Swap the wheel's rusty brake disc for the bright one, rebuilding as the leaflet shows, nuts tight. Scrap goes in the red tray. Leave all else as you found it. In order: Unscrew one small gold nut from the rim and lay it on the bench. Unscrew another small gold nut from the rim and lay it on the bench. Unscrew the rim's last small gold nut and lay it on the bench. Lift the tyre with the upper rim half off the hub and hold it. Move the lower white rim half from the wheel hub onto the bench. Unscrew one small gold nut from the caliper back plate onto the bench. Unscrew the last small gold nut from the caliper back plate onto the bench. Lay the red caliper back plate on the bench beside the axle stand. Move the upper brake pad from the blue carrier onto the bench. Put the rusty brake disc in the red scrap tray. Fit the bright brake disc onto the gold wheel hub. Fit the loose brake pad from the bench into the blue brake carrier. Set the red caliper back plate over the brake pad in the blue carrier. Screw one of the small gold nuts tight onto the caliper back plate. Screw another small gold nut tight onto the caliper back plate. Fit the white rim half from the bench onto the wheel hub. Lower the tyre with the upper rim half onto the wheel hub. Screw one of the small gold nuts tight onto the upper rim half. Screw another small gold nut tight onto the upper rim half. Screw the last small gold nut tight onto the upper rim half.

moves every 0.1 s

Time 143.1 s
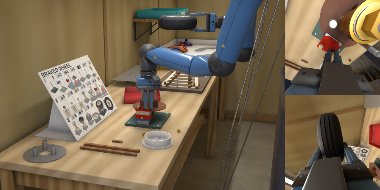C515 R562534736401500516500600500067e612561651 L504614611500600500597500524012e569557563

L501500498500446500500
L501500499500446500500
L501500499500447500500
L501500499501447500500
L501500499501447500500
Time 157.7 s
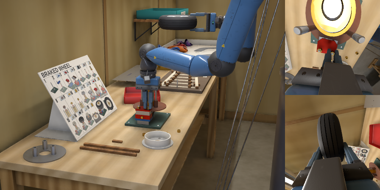C515 R562534736401500516500600500067e612561651 L504614611500600500599500485012e568557564

L501500499500447500500
L501500499500447500500
L501500499500447500500
L501500499500447500500
L501500499500447500500
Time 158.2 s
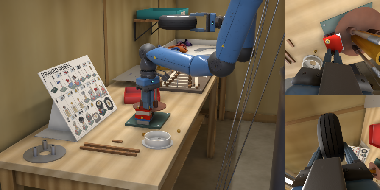C515 R562534736401500516500600500067e612561651 L504614611500600500566500575012e568557564

L501500499500447500500
L501500499500447500500
L501500499500447500500
L501500499500446500500
L501500499500447500500
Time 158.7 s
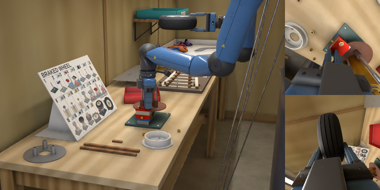C515 R562534736401500516500600500067e612561651 L504614611500600500471500596012e568557564

L501500499500447500500
L501500499500447500500
L501500499500447500500
L501500499500447500500
L501500499500447500500
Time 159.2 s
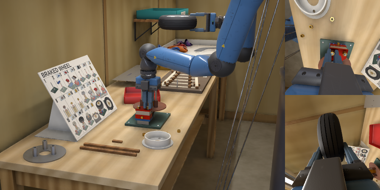C515 R562534736401500516500600500067e612561651 L504613611500600500404500527012e569557564

L501500499500450500500
L501500499500469500500
L501500499500489500500
hold
hold
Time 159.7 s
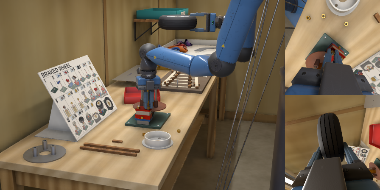C515 R562534736401500516500600500067e612561651 L504613611500600500402500480012e569557564

L500500499500500500510
L500500499500500500506
hold
hold
hold
hold
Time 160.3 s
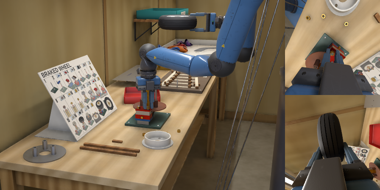C515 R562534736401500516500600500067e612561651 L504614611500600500402500480018e569557564

L501499499500504500500
L501499499500523500500
L501499499500542500500
L500499500500551500500
L500499500500553500500
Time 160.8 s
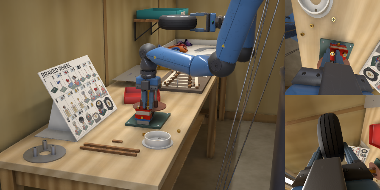C515 R562534736401500516500600500067e612561651 L504613611500600500409500542018e569557564

L500499499500553500500
L501500499500553500500
L501500499500553500500
L501499499500553500500
L500499499500553500500
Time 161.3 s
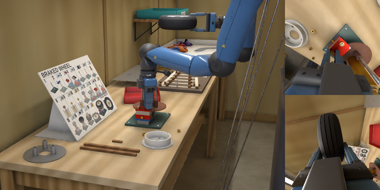C515 R562534736401500516500600500067e612561651 L504613611500600500486500599018e569557563

L500499499500553500500
L500499499500553500500
L501500499500553500500
L501500499500554500500
L500499499500553500500
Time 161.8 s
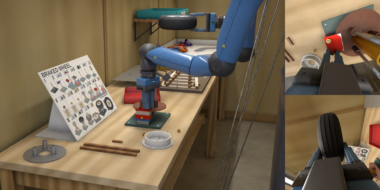C515 R562534736401500516500600500067e612561651 L504613611500600500577500564018e569557563

L500499499500553500500
L501500500500553500500
L501500500500553500500
L500499499500553500500
L500499499500553500500
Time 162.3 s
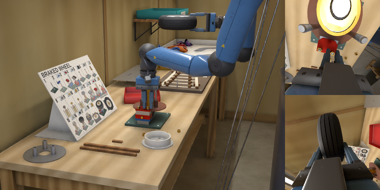C515 R562534736401500516500600500067e612561651 L504613611500600500595500470018e568557564

L501499499500553501500
L501500499500553501500
L501500499500553500500
L500499499500553500500
L500499499500553500500
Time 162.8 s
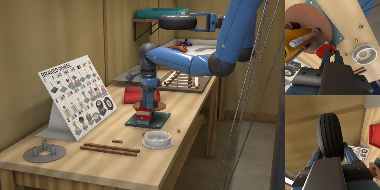C515 R562534736401500516500600500067e612561651 L504613611500600500526500403018e568557563

L500500499500553500500
L500500499500550500500
L501499499500531500500
L501499499500511500500
hold
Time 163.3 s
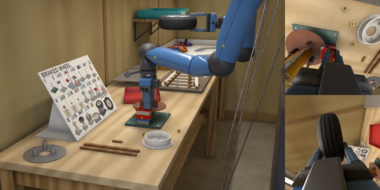C515 R562534736401500516500600500067e612561651 L504613611500600500468500405018e568557564

L500500500500500500482
hold
L501499499
hold
hold
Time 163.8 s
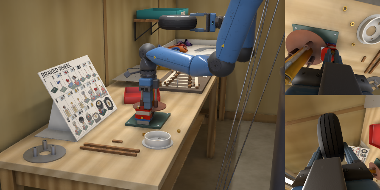C515 R562535736401500516500600500067e612561651 L504613611500600500468500405012e568557564

hold
L501500499501496500500
L501500499501477500500
L501500499500458500500
L501500499500449500500
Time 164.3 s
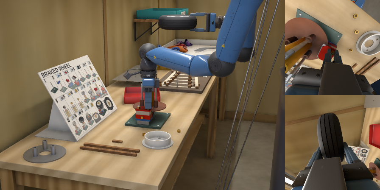C515 R562534736401500516500600500067e612561651 L504613611500600500511500401012e568557564

L501500499500447500500
L500500499500447500500
L500500499500447500500
L500500499500447500500
L500500499500447500500
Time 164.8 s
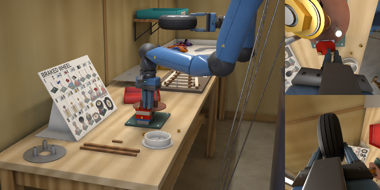C515 R562534736401500516500600500067e612561651 L504613611500600500590500456012e568557564

L501500499500446500500
L501500499500447500500
L500500499500447500500
L500500499500447500500
L500500499500447500500
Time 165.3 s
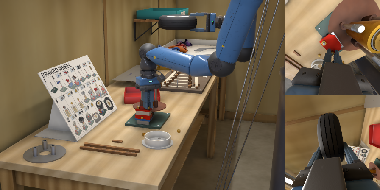C515 R562534736401500516500600500067e612561651 L504613611500600500585500552012e568557564

L500500499500447500500
L500500499500446500500
L500500499500447500500
L500500499500447500500
L500500499500447500500
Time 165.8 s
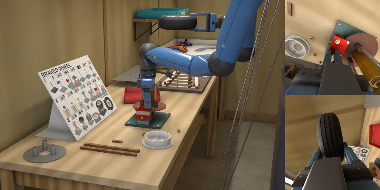C515 R562534736401500516500600500067e612561651 L504613611500600500501500600012e568557564

L500500499500447500500
L500500499500447500500
L500500499500447500500
L500500499500447500500
L500500499500446500500
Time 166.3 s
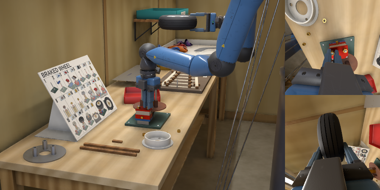C515 R562534736401500516500600500067e612561651 L504613611500600500416500555012e568557564

L500500499500447500500
L500500499500447500500
L500501499500450500500
L500501499500469500500
hold
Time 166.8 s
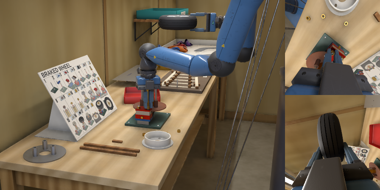C515 R562534736401500516500600500067e612561651 L504613611500600500402500480012e568557564

hold
L500501499500500500500
hold
L500501499500500500510
L500501499500500500506
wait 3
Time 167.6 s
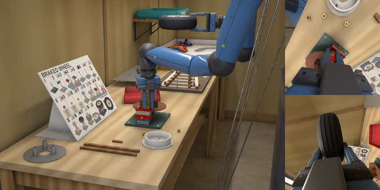C515 R562534736401500516500600500067e612561651 L504613611500600500402500479021e568557564

hold
L501499499
hold
L501498499500504500500
L501498499500523500500
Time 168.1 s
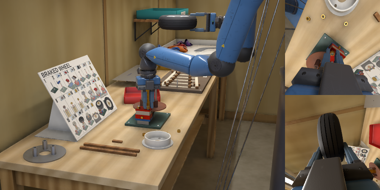C515 R562534736401500516500600500067e612561651 L504613611500600500401500486018e568557564

L500499499501543500500
L500500499501551500500
L500500499500553500500
L501499499500553501500
L501499500500553500500
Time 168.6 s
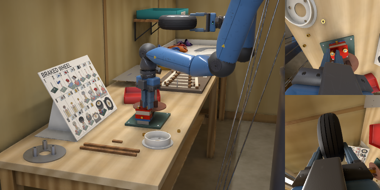C515 R562534736401500516500600500067e612561651 L504613611500600500433500574018e569557563

L501499500500553500500
L500499499500553500500
L500500499500553500500
L500500499500553500500
L501499499500553500500
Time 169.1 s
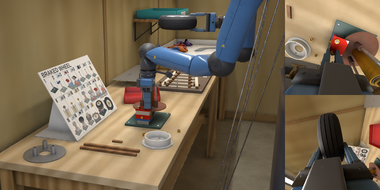C515 R562534736401500516500600500067e612561651 L504613611500600500526500597018e568557564

L501499499500553500500
L501500499500553500500
L500500499500553500500
L500499499500553500500
L500499500500554500500
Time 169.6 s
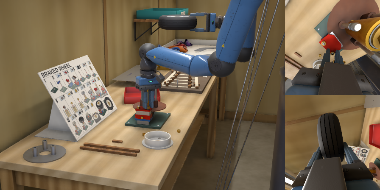C515 R562534736401500516500600500067e612561651 L504613611500600500596500529018e568557564

L501500499500554500500
L501500499500553500500
L501499499500553500500
L500499499500553500500
L500499499500553500500
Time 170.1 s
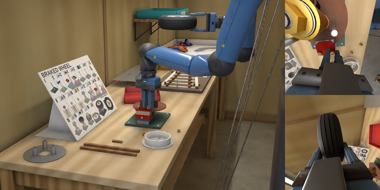C515 R562534736401500516500600500067e612561651 L504613611500600500576500435018e568557564

L500500499501553500500
L501500500501553500500
L501499499500553500500
L501499499500553501500
L500499499500549501500
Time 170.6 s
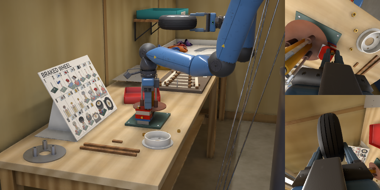C515 R562534736401500516500600500067e612561651 L504613611500600500486500401018e569557563

L500500499500531500500
hold
hold
L501499499500500500482
hold
hold
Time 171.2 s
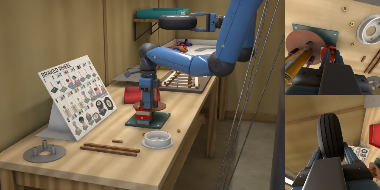C515 R562534736401500516500600500067e612561651 L504613611500600500468500405018e568557564

hold
hold
hold
L500500499500496500500
L500500499500477500500
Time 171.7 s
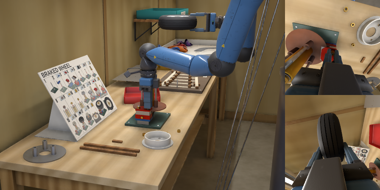C515 R562534736401500516500600500067e612561651 L504613611500600500475500403012e568557564

L500500499500457500500
L500500499500449500500
L500500499500447500500
L500500499500446500500
L500500499500446500500
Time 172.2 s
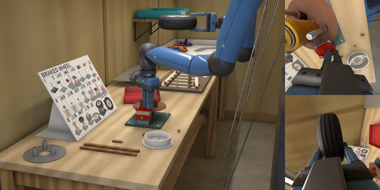C515 R562534736401500516500600500067e612561651 L504613611500600500566500425012e568557564

L500500499500446500500
L500500499500446500500
L500500499500446500500
L500500499500446500500
L500500499500447500500
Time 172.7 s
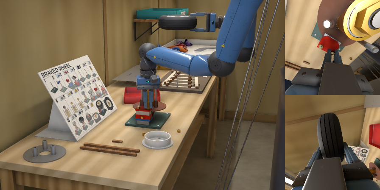C515 R562534736401500516500600500067e612561651 L504613611500600500599500517012e568557564

L501500499500447500500
L501500499500446500500
L501500499500446500500
L501500499500446500500
L501500499500446500500
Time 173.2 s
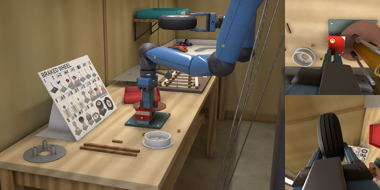C515 R562534736401500516500600500067e612561651 L504613611500600500537500593012e568557564

L501500499500446500500
L501500499500446500500
L501500499500447500500
L501500499500447500500
L501500499500446500500
